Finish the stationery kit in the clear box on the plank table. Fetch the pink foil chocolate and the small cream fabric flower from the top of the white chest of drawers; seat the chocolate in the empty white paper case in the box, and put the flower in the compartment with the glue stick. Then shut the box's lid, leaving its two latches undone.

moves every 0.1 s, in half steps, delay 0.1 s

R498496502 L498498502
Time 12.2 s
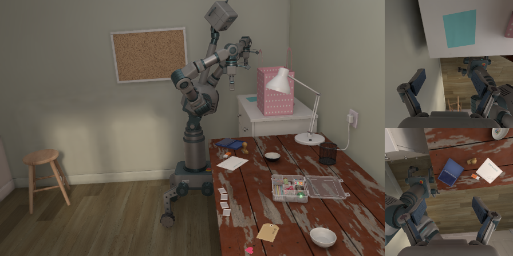C518 R552596706500600501492501400096e478575699 L605600917501600501491501400096e566565850

B498504496
B491516485
B484530471
B479541461
B478546457
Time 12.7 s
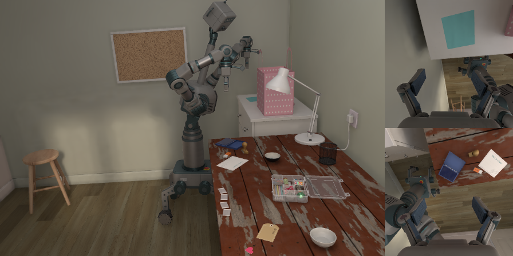C518 R538596712500600501484501401096e465574713 L607599918501600502483502401096e564565857

B478543459
B483532468
B490517482
hold
hold
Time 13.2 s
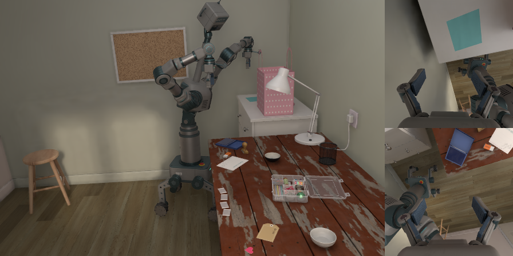C518 R522595727500600500475500403096e449576730 L611601925500600500474500404096e561565864

hold
hold
hold
hold
hold
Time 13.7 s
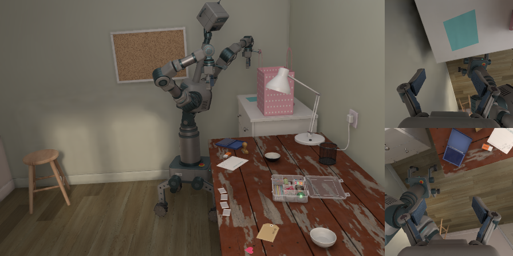C518 R522596724500600501475501403096e449575730 L610599922501600501474501403096e561565864

hold
hold
hold
L505504492498506500460 B500500500
L517512481496514500460
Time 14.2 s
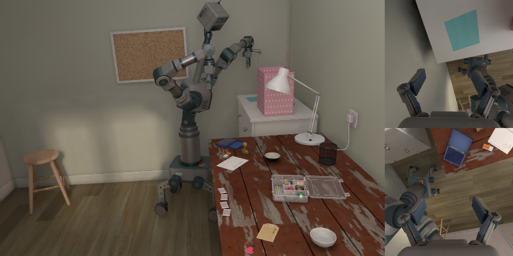C518 R522596724500600501475501403096e449575730 L611600922501600500472500404093e561565864

L528520470494522498462
L537526459490528499500
L543530451490534499500
L544532447490536499500e512508499
L546532445488536497500
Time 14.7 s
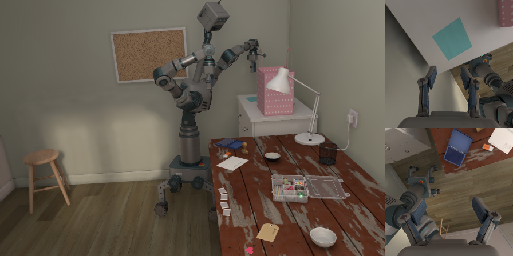C518 R522596724500600501475501403096e449575730 L621608910500600493447494415055e563568862

L546532447488536497500
L546534447488538497500
L546534447488538497500
L546532447488536497500
L546530447488536497500e527518512
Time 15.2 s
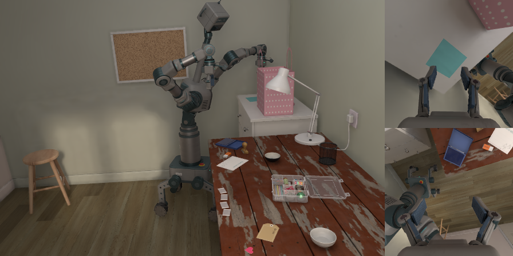C518 R522596724500600501475501403096e449575730 L635617894497598483421487440055e569572863

L546532447488536495500e527518512
L547530449487536491500e527520510
L545530451489534489500e527520510
L545530451489534489500
L545530451487536487500
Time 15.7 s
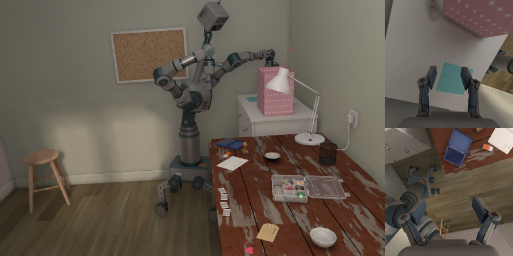C518 R522596724500600501475501403096e449575730 L649627878496596473404489475055e575577865

L547530449487536487500
R498496504 L545530451487534487500
L545530451487534487500
L545528453489534487500
L545528451489534489500e547560519
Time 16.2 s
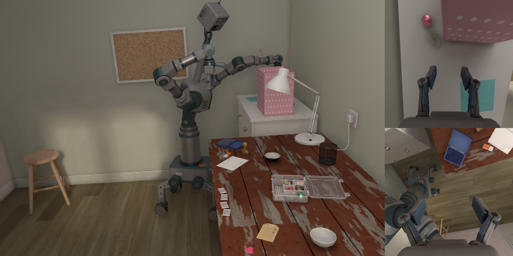C518 R522596724500600501475501403096e449575730 L662636863495593465400498509055e584585869

L543528455489532489500e547568519
L539526459489528489500e544570521
L528518470491522491500
L519514481494516494500
L507506491496508496500
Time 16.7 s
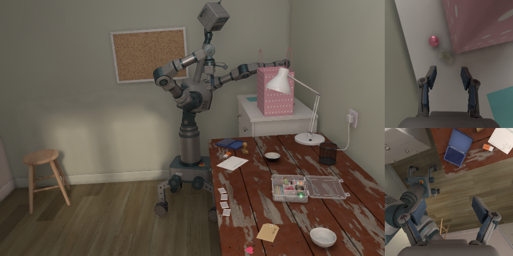C518 R522596724500600501475501403096e449575730 L670642854493591459405506530055e594600875

L500500500
hold
hold
hold
hold
L494496502
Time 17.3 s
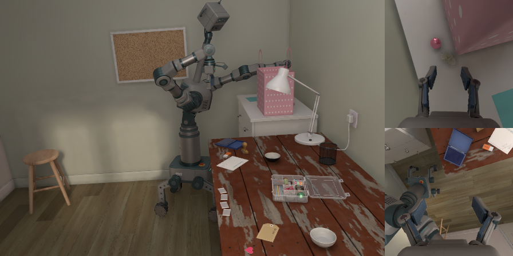C518 R522596724500600501475501403096e449575730 L670642854493591459405507530055e594601875

L492496505
hold
hold
hold
L496502500500506498500
L496508496498514496500
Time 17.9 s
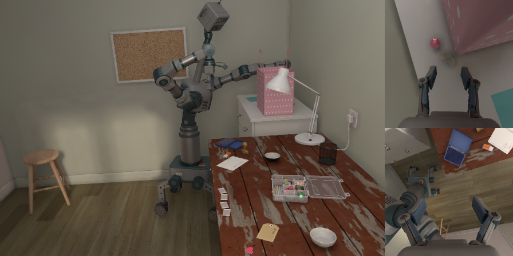C518 R522596724500600501475501403096e449575730 L670642854493591459405507531055e594600875

L497516492498522494500
L497522488497528492500
L497524486497530490500
L495524486497530492500
L493522486500524494500
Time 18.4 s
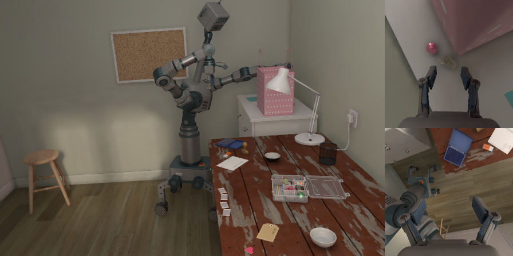C518 R522596724500600501475501403096e449575730 L670648850490591459415514552055e596607876

L493524488500516496500
L493524490
L491522493498502498500
L492516495
L494510496
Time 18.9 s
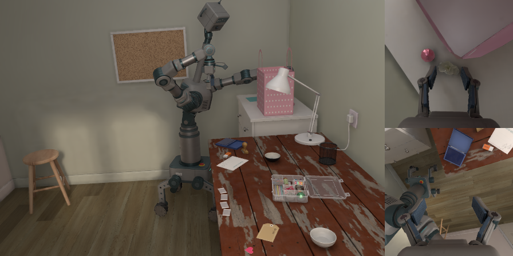C518 R522596724500600501475501403096e449575730 L670654847488591460422516560055e596608873

hold
hold
L494496502500500500486
L494496502
hold
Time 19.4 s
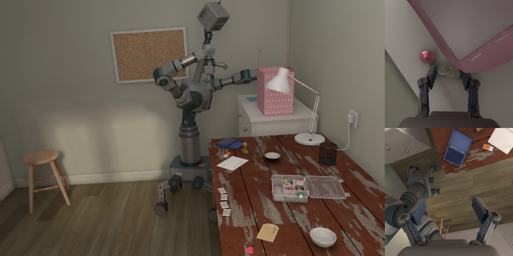C518 R522596724500600501475501403096e449575730 L670655846488591460422516560049e596608872

hold
hold
L496504502
L496502504500500500490
L496498506500500500490
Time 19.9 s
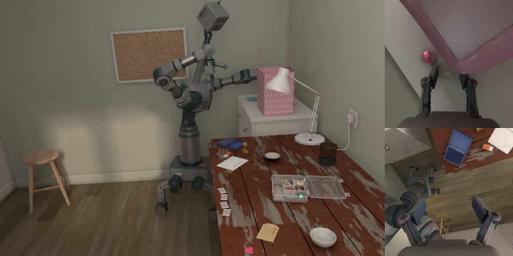C518 R522596724500600501475501403096e449575730 L670654846488591460422517560046e596608873

L497494508502500502490
L499496510502500502490
L499494510500498500490
L497492508500498500490
L495484508500500500490
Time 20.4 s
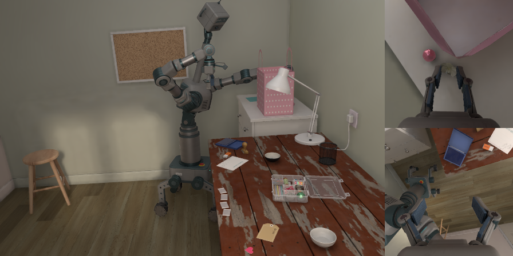C518 R522596725500600501475501403096e449575730 L670651848489591460421517560029e596608875

L489464517500494500500
L486448525500486500500
L485460517
L493486509
hold
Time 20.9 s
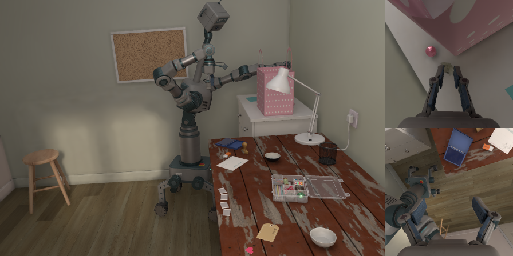C518 R522596725500600501475501403096e449575730 L668643851491591459418517555022e593601873

hold
R498498506502502500460 L485490517502494502500
R499498510502504500460 L472484534502486504500e480476473
R501500512504506500460 L460476553504478506500
R503500514506508500460 L451474570507474508500
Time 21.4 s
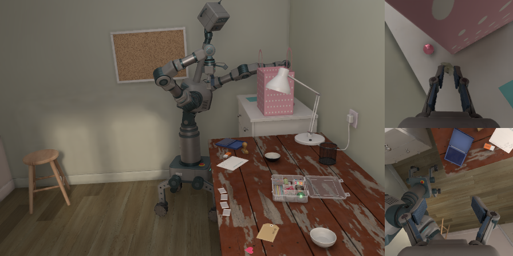C518 R523596725500600502473502404081e449575731 L665641856492591460414514549022e589595868

R505502518508508499472 L442468582507468510500
R507502520508510499500e511504489 L438466589509466509500
R508502524510512499500e513508483 L438466591509466511500
R508504526510514499500e511506485 L438466591509466511500
R510504527510514499500 L438466593509466511500
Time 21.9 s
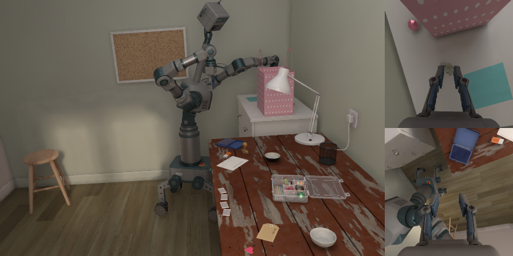C518 R525598731501599511462510408045e450576729 L648632881497593464402504518022e579582864

R508502528512514497500 L436466593509464511500
R508502528512514497500 L438466593509464513500
R510504525512514499500 L438466591509466513500
R510504525512516499500 L438466591509466511500e492478525
R510504527512516499500 L438468591509466511500e492478527
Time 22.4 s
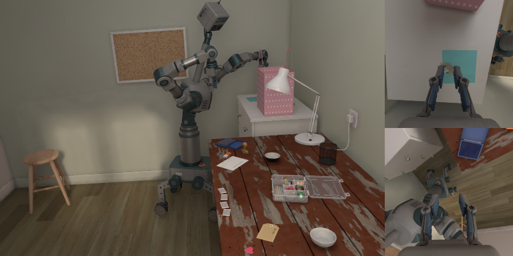C518 R528599737504598521450520416045e450575729 L632623905499596470401494484022e575575867

R508504528512514497500 L434468589509464511500
R508504528512514499500 L430468581509464509500
R510504525514514499500 L422470564508464505500
R510504525512516499500 L413474548508464503500e473482490
R508504526512516499500e504506494 L402476531508464499500e464482474
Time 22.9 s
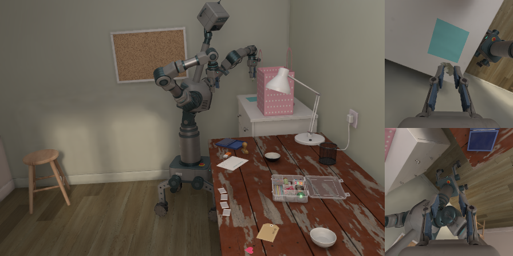C518 R531601744508595531440529425045e450575730 L614616923502597476411491455022e570570869

R508502528512514497500e507514481 L393478520508462497500e459484461
R510502525512514497500e505512484 L391478512508462497500e461490457
R510504525512514499500e502504494 L388478510508462497500e481510455
R510504525512514499500 L391480512508464497500e507528459
R510504527512514499500 L393482512508464497500e524536472
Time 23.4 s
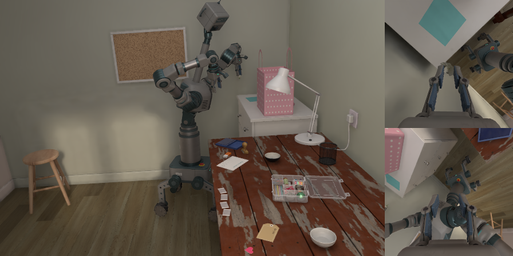C518 R534603750513591539431537438045e449578728 L586611927514598485432498426022e562569858

R510504527512516497500 L391480512508462497500e531534486
R510502527512516497500 L391480512508462497500e536530501
R508502528512514499500 L389480514508462497500e537520517
R510504527512514499500 L389480514506462498500e532508530
R510504525512514499500 L389480512506462498500e516494535
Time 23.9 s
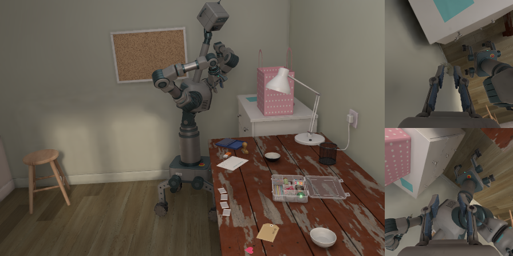C518 R537605757520586547423544453045e447578729 L556606929523597499462508408022e569573860

R508502524512514499500 L389480512506462498500e511486541
R508502522510514499500 L389478512506464498500e503478548
R508502522508512497500 L389480514506464498500
R505500518508510497500 L395482513506464498500
R503498514506508500500e503510488 L403482511506466500500
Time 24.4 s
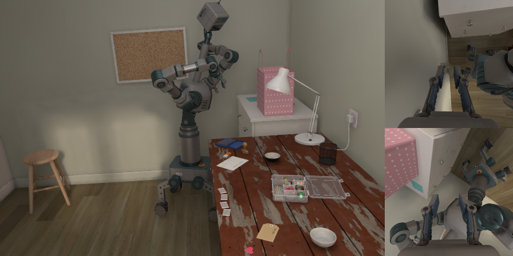C518 R539606763527581552419548467045e445578730 L527601932527595513496514401022e565565871

R503500512504506500500e507514481 L424484507504474500500
R505500510504504500500e507512483 L446488506502482502500
Re505508490 L470492506
R498498504 L490496507500496502500
L498498504
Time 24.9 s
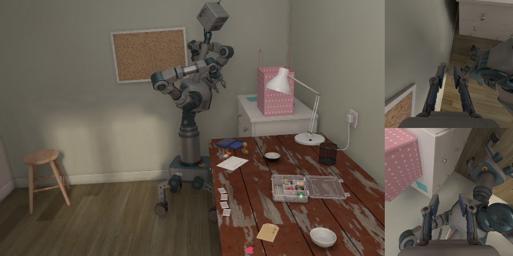C518 R540606765529579554418549472045e446581727 L512599933526595520514517402022e560560875

hold
hold
hold
R498496504 L500498504
R498494504
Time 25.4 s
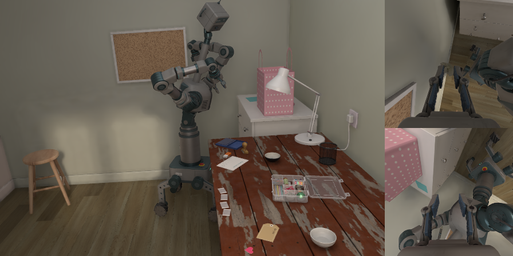C518 R540606765529579554418549472045e446581727 L512599933525595520514517403022e560561875

R496494504
hold
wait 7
B500500501
B499500507
B498500516
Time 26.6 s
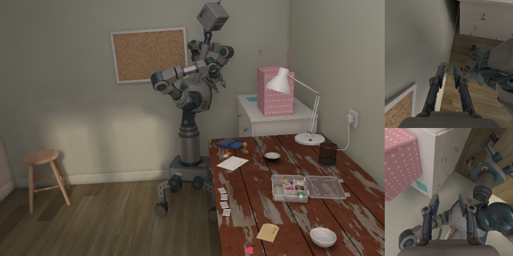C518 R540606765529579554418549472045e447581727 L512599933525595521514517403022e560561876

L498500504 B496500525
B495500533
B494500542
B493500550
B492500557
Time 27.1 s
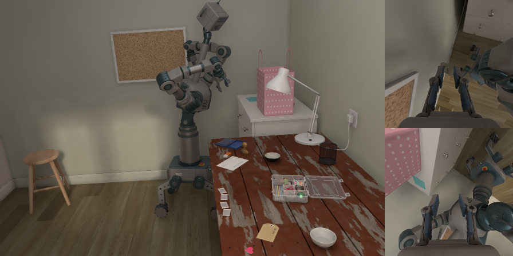C518 R547606774522579557422549462045e461581724 L499599937522595523526517405022e552561888

B492499563
B491499569
B490500574
B489500577
B489499579
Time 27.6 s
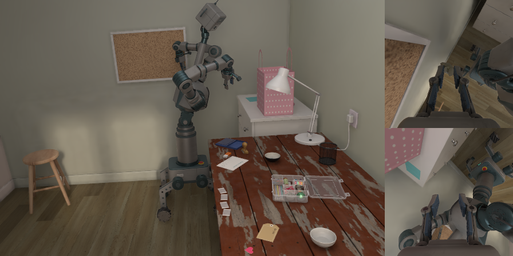C518 R558606794507579561434549443045e488581724 L470599939516595528549517415022e534561906

B489499581
B489499582
B489500581
B489500579
B489500576
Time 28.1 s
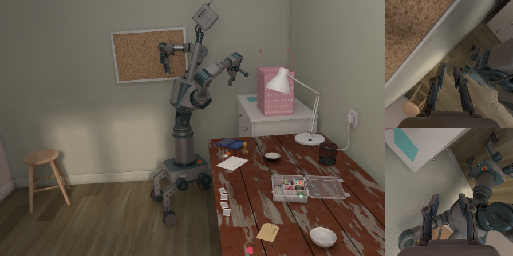C518 R564606820488579560454549426045e519581733 L436599933506595532573517434022e507561920

B490499572
B491499568
B491499562
B492500555
B493500547
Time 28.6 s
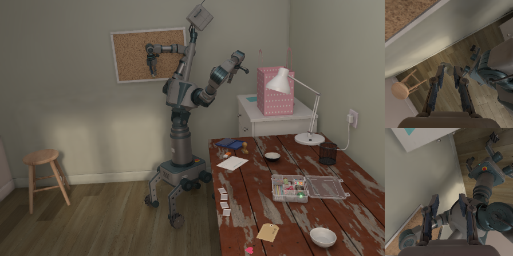C518 R562606845472579554476549416045e541581746 L408599918498595532588517456022e483561925

B495500540
B496500532
B497500522
B498500513
B500500506
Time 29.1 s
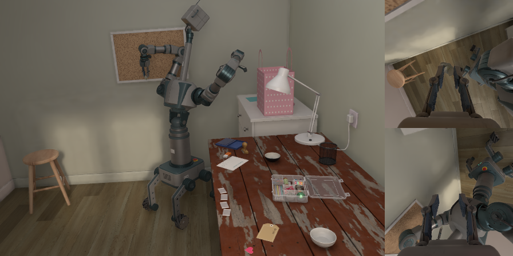C518 R560606854467579551485549414045e549581754 L399599911494595532592517466022e472561925

B501501508
B504503518
B506505531
B508507543
B510508553
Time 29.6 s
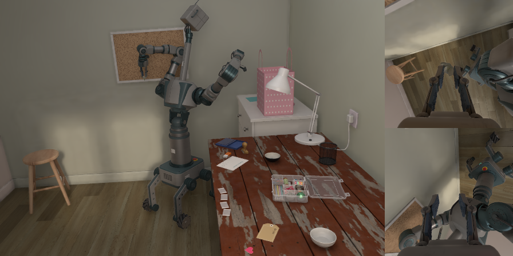C518 R559606866462579548493549413045e556581765 L393599907491595531595518475022e465561929

R494496502 B512509561
B513510568
B514511573
B514511576
B514511577
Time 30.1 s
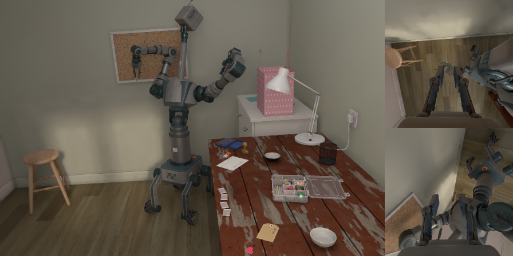C518 R550606896452579538513549414045e573581802 L380599898484595528598517497022e442561936

B514511576
L498498498 B514511573
B513510567
B511509560
B509508552
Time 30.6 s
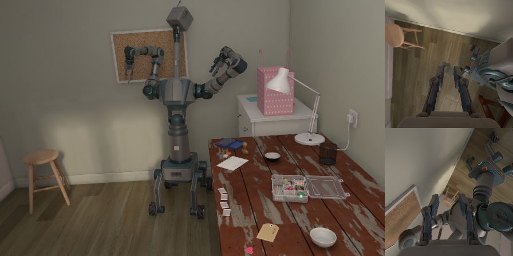C518 R532606928444579523536549421045e579581841 L367599884477595523596517524022e418561937

B508506542
B506504531
B504503519
hold
hold
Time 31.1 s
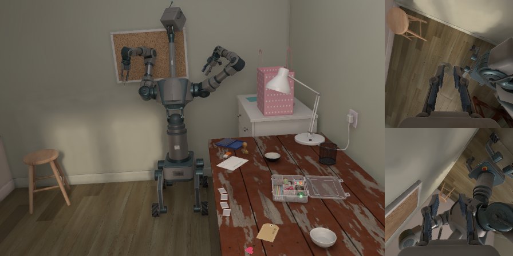C518 R520606940441579516546549426045e579581857 L362599876475595520592517535022e408561936

hold
hold
hold
hold
hold
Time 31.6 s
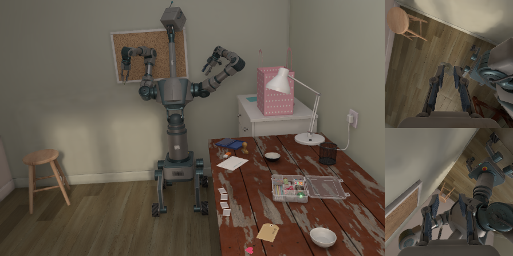C518 R521606940441579517545549426045e579581857 L363599876475595520592517535022e409561936

R516500495496504498500
R537504491492510497500
R559508490488518495500e495506480
R577510487483522493500e490502477
R593512483481526491500
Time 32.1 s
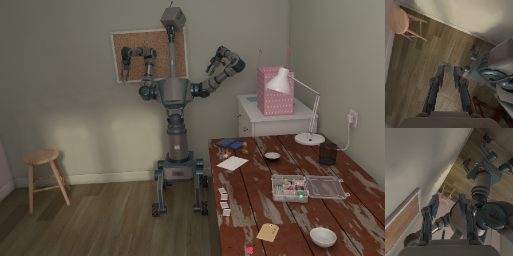C518 R533608938445582516537541417045e578583852 L363599876475595520592517535022e409561936

R603514481479528489500e507516487
R605516481477530490500e508512493
R605516483477530490500e498498498
R607516482477530488500e490486501
R605514481477528488500e491482509
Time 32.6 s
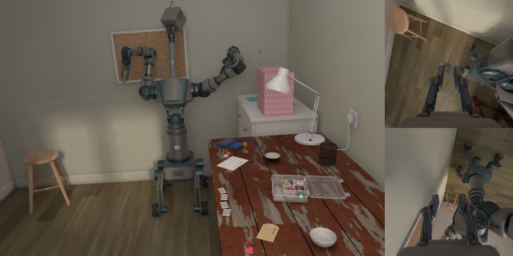C518 R562613934456589512515520403045e578585849 L363599876475595520592517535022e409561936

R605514481477528488500e493480515
R605516481477530488500e498482522
R607516482477530488500e500482530
R607514482477530490500e505484538
R605514483477530490500e507486544
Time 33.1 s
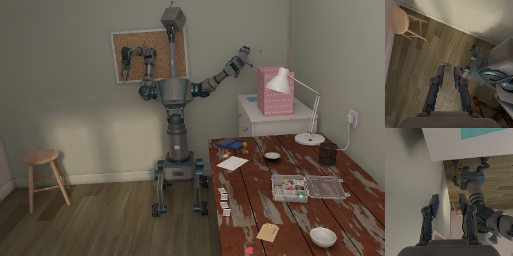C518 R595619929466594502486497401045e578581855 L363599876475595520592517535022e408561936

R605514481477530488500e508486550
R605514481477528488500e508484560
R605514483477528488500e515490567
R605514483477530488500e521502573
R605514481477530488500e525514576
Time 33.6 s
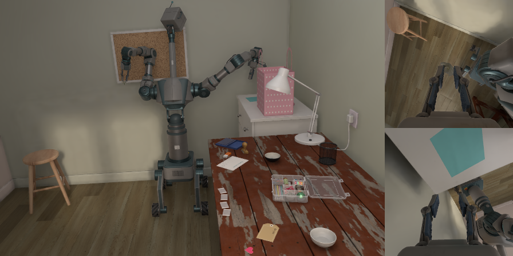C518 R621623925473596491461481410045e581579870 L363599876475595520592517535022e408561936

R596514475477528488500e523520571
R586514464479528485500e520520559
R571514449481528483500
R557512434481528481500
R547512425480528479500
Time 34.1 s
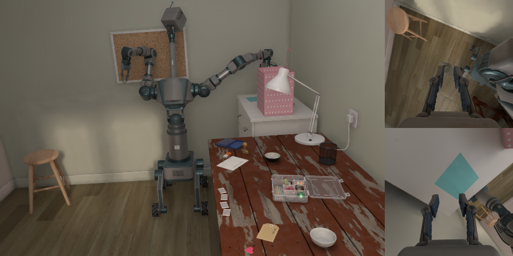C518 R644628911481596478434471431045e586583881 L363599876475595520592517535022e408561936

R540512419482526477500
R536512415482526477500
R536512413482528479500
R538512415482528479500
R538512415480526479500
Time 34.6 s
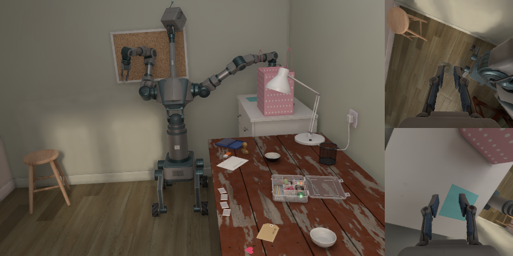C518 R654632891491594467416475452045e585584874 L363599876475595520592517535022e408561936

R536512415480526479500
R536512415482526477500
R538512415482526477500
R536512415482528479500
R536512415482528479500
